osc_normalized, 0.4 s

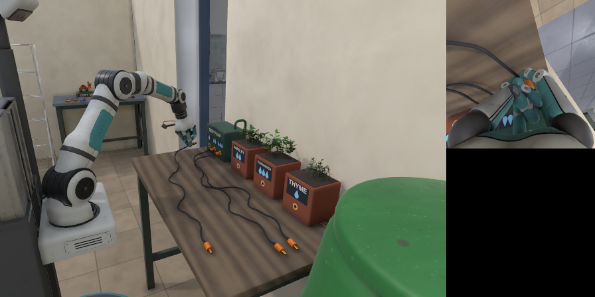R 605 406 854, 25 4 -97, 95 16 25, 22, tips 0 31 90, 10 -2 146, -8 -14 107, 2 -9 124, -10 -2 146. Base. Camera 95 -908 1338, 45 83 -34, 88 -47 2

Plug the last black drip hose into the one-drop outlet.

[0.213, -0.152, -0.035, 0.005, -0.005, -0.285, 0.62, 0.000, 0.000, 0.000, 0.000, 0.000, 0.000, 0.000, 0.000, 0.000, 0.000, 0.000, 0.000, 0.000, 0.000, 0.000, 0.000, 0.000, 0.000]
